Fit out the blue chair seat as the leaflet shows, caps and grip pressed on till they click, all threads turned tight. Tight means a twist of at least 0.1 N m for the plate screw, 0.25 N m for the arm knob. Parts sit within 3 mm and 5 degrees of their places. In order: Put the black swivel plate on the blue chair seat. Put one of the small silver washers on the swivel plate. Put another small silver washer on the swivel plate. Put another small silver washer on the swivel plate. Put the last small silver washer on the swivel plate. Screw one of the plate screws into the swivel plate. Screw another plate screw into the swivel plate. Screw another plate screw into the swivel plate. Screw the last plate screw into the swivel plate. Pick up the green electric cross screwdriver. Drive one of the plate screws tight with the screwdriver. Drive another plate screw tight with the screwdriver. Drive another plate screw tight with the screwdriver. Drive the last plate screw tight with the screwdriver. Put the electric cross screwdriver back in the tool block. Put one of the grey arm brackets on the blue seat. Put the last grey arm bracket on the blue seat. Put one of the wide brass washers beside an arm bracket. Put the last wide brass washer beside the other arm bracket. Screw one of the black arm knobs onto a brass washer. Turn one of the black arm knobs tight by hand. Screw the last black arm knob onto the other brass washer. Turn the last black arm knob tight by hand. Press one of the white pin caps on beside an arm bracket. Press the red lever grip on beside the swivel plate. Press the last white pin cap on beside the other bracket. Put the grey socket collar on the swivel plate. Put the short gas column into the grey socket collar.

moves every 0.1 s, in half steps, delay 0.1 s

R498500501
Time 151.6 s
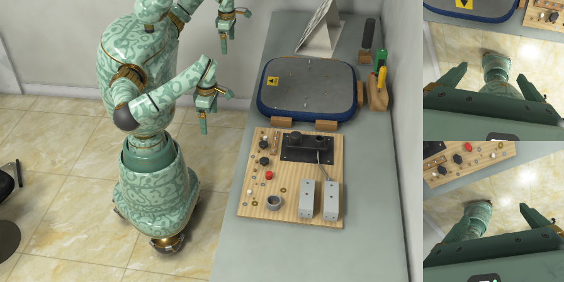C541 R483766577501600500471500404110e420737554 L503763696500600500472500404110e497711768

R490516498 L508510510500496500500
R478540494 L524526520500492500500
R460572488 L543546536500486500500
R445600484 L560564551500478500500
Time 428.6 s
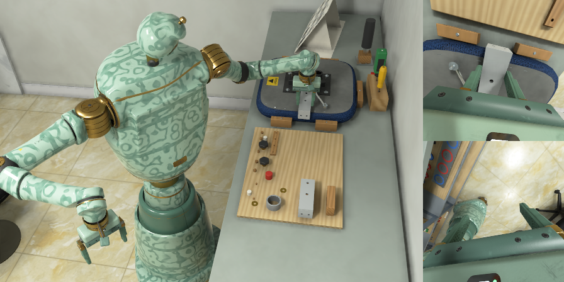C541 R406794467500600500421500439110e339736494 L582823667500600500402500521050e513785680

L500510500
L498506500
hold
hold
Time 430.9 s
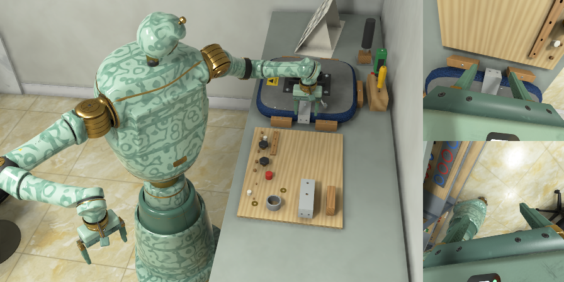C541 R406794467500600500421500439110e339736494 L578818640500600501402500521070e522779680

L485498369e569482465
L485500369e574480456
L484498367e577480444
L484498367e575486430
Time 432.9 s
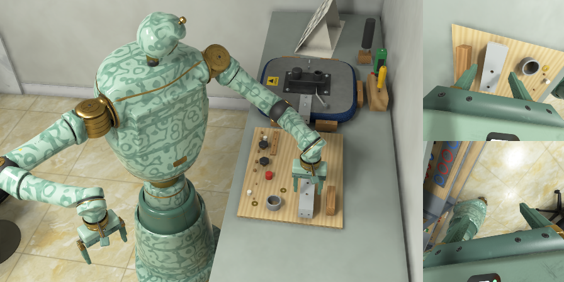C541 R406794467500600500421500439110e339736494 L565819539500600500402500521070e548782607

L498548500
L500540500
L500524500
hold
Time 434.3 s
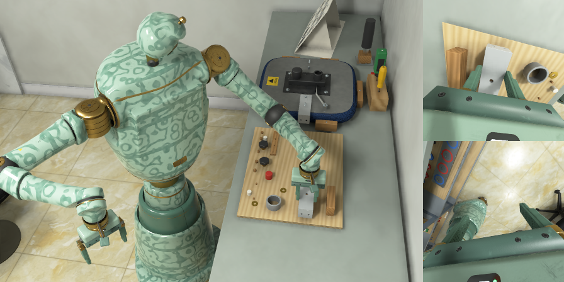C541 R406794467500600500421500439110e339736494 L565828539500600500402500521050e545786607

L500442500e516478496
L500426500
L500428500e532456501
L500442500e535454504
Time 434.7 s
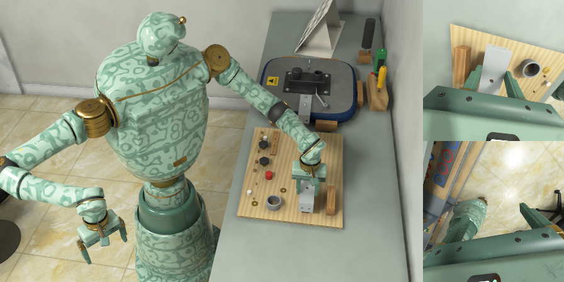C541 R406794467500600500421500439110e339736494 L565818539500600500402500521050e548782607

L500466500e522470504
Le510486501
hold
hold
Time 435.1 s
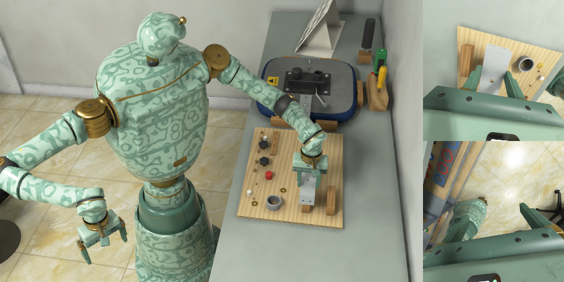C541 R406794467500600500421500439110e339736494 L565810539500600500402500521050e553776607

hold
B496504498
B490511494
L498496504 B482518490
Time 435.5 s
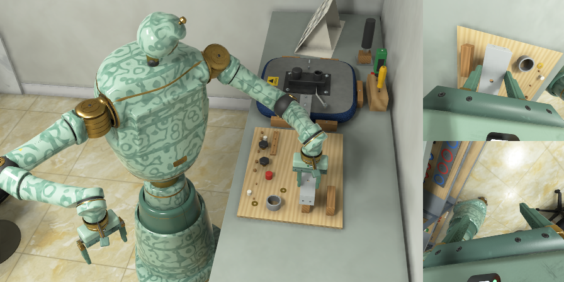C541 R406795469500600501421501439110e339736497 L565811539500600500402500521050e553776609

B475525487
B470531485
B467535483
B465537481
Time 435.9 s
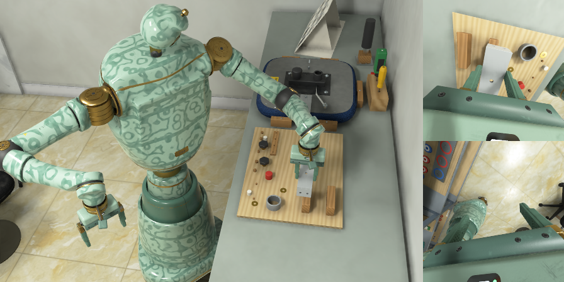C541 R403794485500600500418500442110e337736512 L565810550500600500403500525050e555776617

B464537481
B465536481
B468533483
B473529485
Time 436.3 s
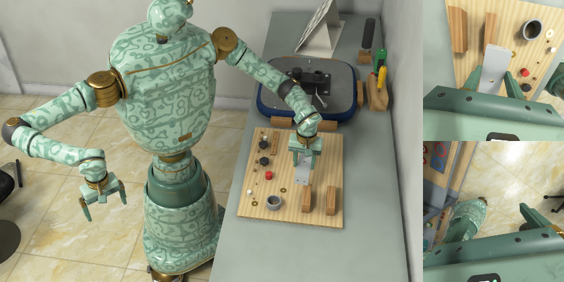C541 R400794509500600500415500447110e336736539 L565810564500600500405500530050e559776632

B479522489
B485515492
B493508496
hold
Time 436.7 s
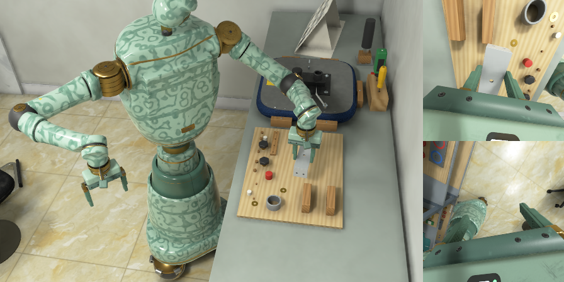C541 R399794522500600500414500449110e336736557 L565810572500600499406500533050e562776641

hold
hold
hold
hold
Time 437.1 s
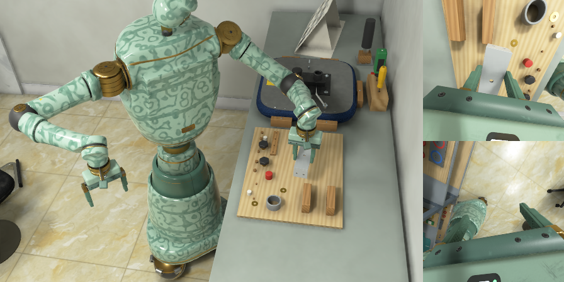C541 R399794521500600500414500449110e336736557 L566811571500600500406500533050e563776641

hold
L501480520500490500500
L503464547500478500500
L510464584500462500500
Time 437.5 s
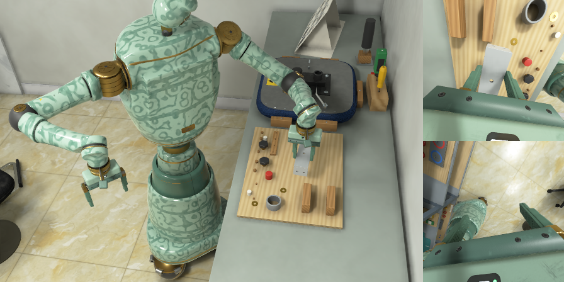C541 R399794521500600500414500449110e336736557 L566807575500600499403500526050e566773645

L514474610500448500500
L515482624500442502500e534464626
L516484628500440502500
L518486629502440501500
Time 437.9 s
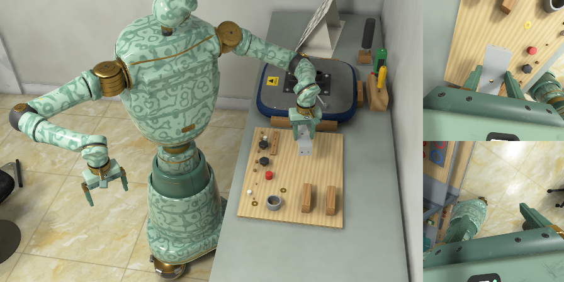C541 R399794521500600500414500449110e336736557 L569804600500600499401500486050e573765671

L520486627502440501500
L519488625502440500500
L518486621502444500500
L519484617502446500500
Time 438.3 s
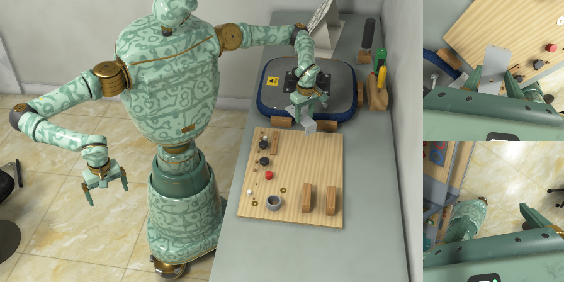C541 R399794521500600500414500449110e336736557 L573802622500600500413500450050e573751692

L523484616500444500500e449298563
L526484619500442500500
L528482627500440500500
L529484629502440500500
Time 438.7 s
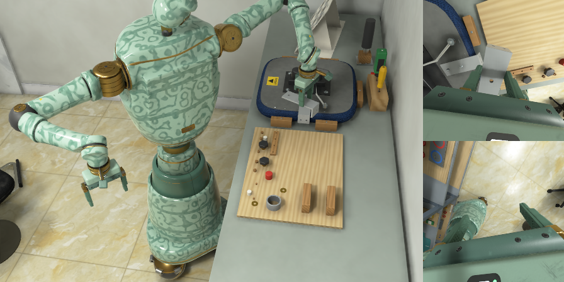C541 R399794521500600500414500449110e336736557 L578800647500600499441499420050e564713708

L530484626502438500500
L532484626502438500500e435458540
L532486624500440500500e443476538
L532488624500442500500e452482530
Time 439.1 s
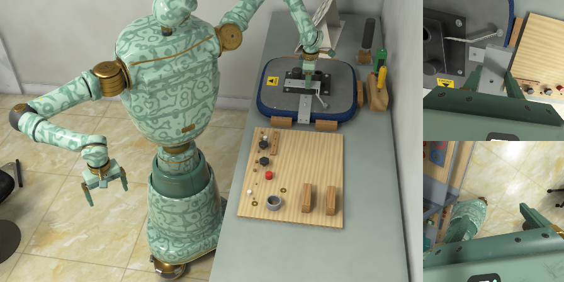C541 R399794521500600500414500449110e336736557 L584797673500600499482499402050e549698716

L533486622502440500500e459486520
L535484621502440501500
L535486621502440501500
L537486621502442500500
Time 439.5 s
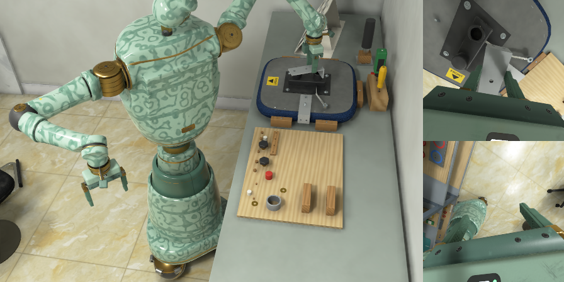C541 R399794521500600500414500449110e336736557 L592795699499600500526500404050e540695722

L539486620501440498500
L538486618500440500500
L541490620500440500500e513534513
L543498619502442500500e514558525
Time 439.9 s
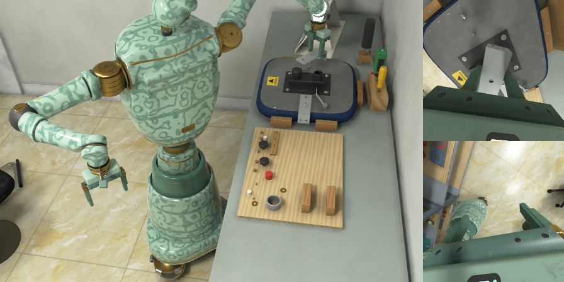C541 R399794521500600500414500449110e336736557 L601793728500600499569500428050e540699725

L544508617502442500500e516582531
L543526613502442500500e527602527
L539546606502446500500e540616511
L532562581502458500500e544614496
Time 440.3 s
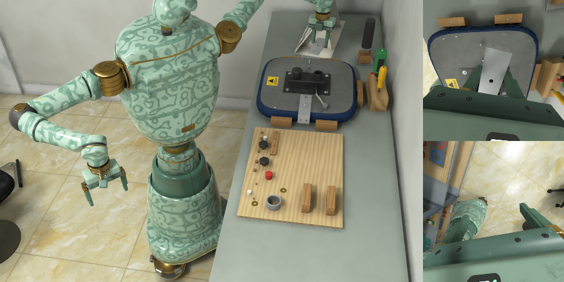C541 R399794521500600500414500449110e336736557 L610798752500600499593500462050e545720730

L521572553502472500500
L514574534502482500500
L511568520502490500500
L508560506500496500500
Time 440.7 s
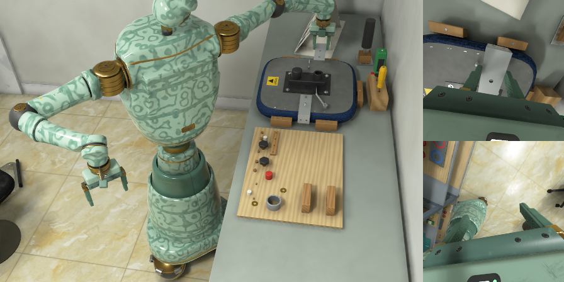C541 R399794521500600500414500449110e336736557 L614814761500600500598500478050e554739724

L504538499
L503512497
hold
hold
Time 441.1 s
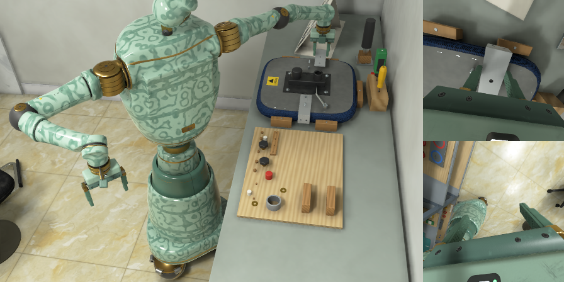C541 R399794521500600500414500449110e336736557 L614820761500600500598500478050e557746721

hold
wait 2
L500494498
hold
hold
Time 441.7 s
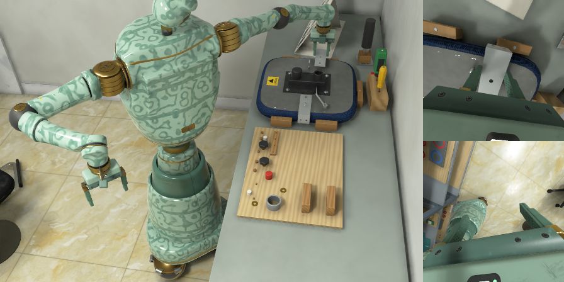C541 R399794521500600500414500449110e336736557 L614819761500600500598500478050e557746721

L479500505e467478535
Re498500500 L455500511500498500500e440462559
L441494518e426462563
L442498514500498498500e432474551
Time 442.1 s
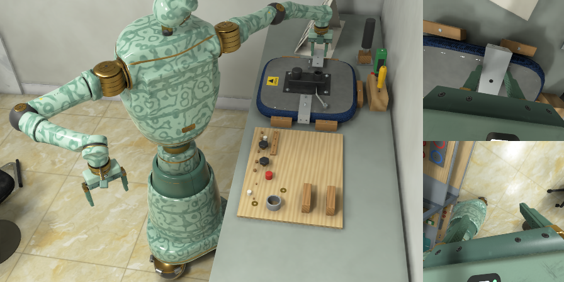C541 R399794521500600500414500449110e336736556 L610820762500600500598501479050e551742727

L461508507
L482518502
L496520499
L500514500
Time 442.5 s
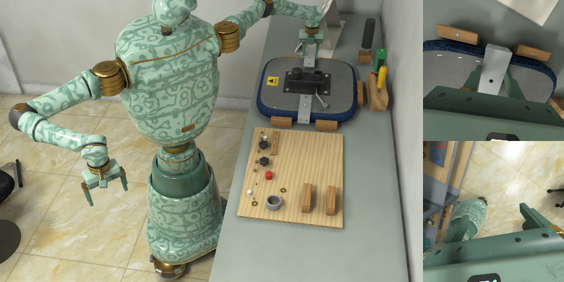C541 R399794521500600500414500449110e336736557 L602823764500600500598500480050e542740734

L500506500
hold
hold
L498508500
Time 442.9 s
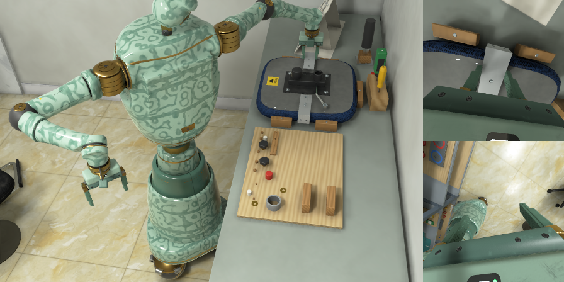C541 R399794521500600500414500449110e336736557 L602825764500600500598500480050e542741733

L498518500
L498514500
L500504500
hold
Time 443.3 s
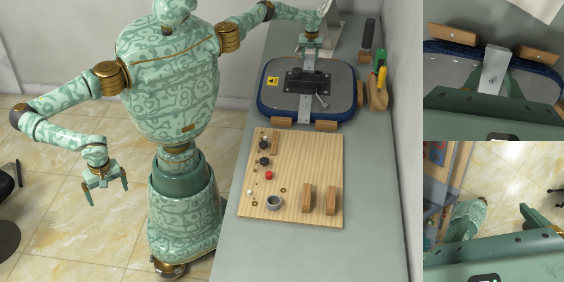C541 R399794521500600500414500449110e336736557 L602827764500600500598500480050e543743733

hold
L500498500
hold
L500498500500500500500
hold
L500496500
hold
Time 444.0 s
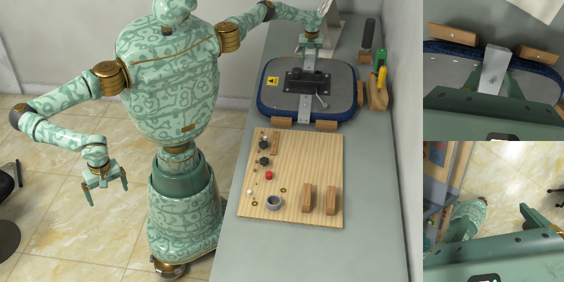C541 R399794521500600500414500449110e336736557 L602827764500600500598500480050e543743733

hold
hold
L498496500500500500517
L498500500
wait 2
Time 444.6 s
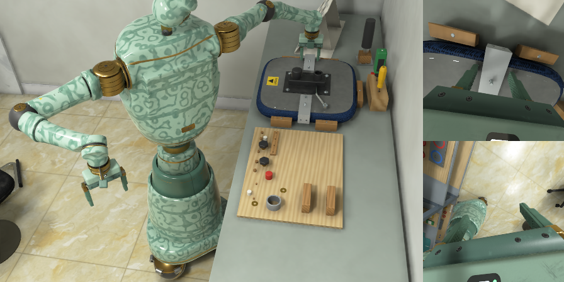C541 R399794521500600500414500449110e336736557 L601827764500600500598500480067e543743733

hold
L500484500
L500462500e482484510
L498432490500504498500
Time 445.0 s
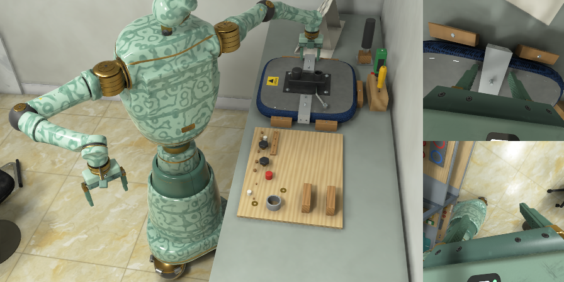C541 R399794521500600500414500449110e336736557 L602826764500600500598500480067e543742733

L494404475500508498500
L487398446500516500500
L480410414500526500500
L474438389498534500500
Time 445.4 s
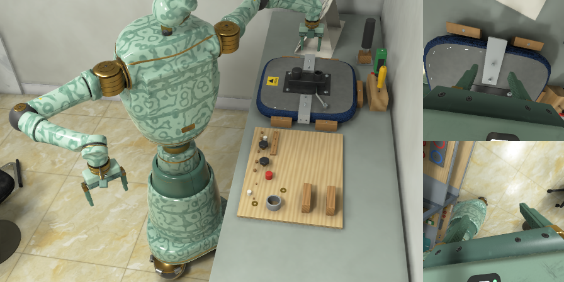C541 R399794521500600500414500449110e336736557 L600809758501600501596499474067e535729738

L470462374498540500500
L467486368499542502500
L464500367499542502500
L464508367498540500500
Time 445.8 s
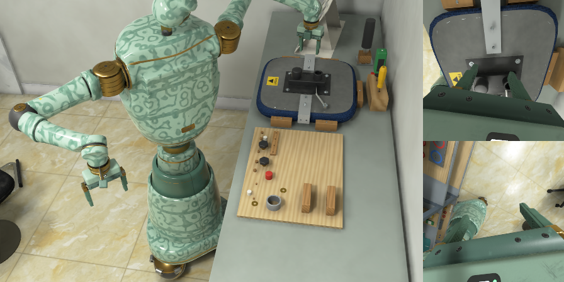C541 R399794521500600500414500449110e336736557 L594800733501600501586500449067e527716739

L462512365498540500500e511496495
L460516366498542500500
L460516368498542500500
L460514368499542502500e549506480
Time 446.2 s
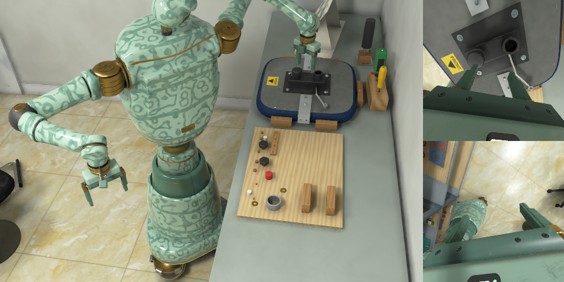C541 R399794521500600500414500449110e336736557 L586802706501600501567500426067e529714737

L458514366499542502500e560516475
L457514370498540500500e568522467
L455514371498540500500e576528457
L455514371498540500500e584536445
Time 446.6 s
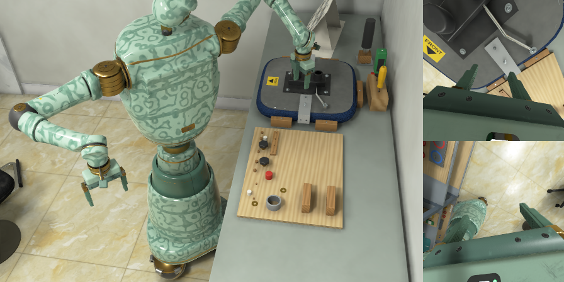C541 R399794521500600500414500449110e336735557 L577805678501600501542500409067e541716732

L455514371500540500500e590546436
L455514371500542500500e592554421
L454514373498542500500e585562410
L450514374498540500500
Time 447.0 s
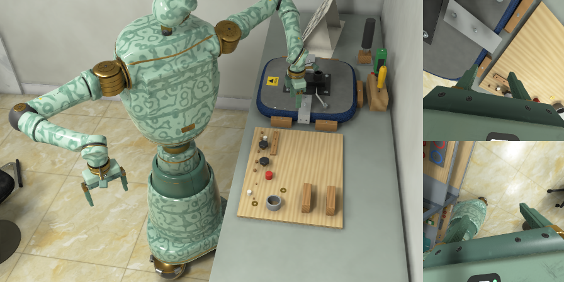C541 R399794521500600500414500449110e336735557 L566808648501600501509501400067e564729713

L449512372498540500500
L450512374500540500500
L448512375500540500500
L445512373498540500500e524562359
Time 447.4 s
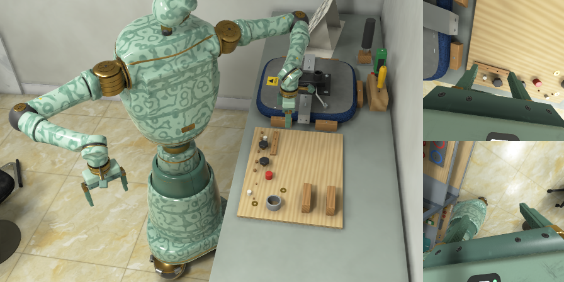C541 R399794521500600500414500449110e336735557 L557811625501600501483501401067e574742693

L446512375498540500500e510548360
L444512378498542500500
L442514378500542500500
L442514378500540500500
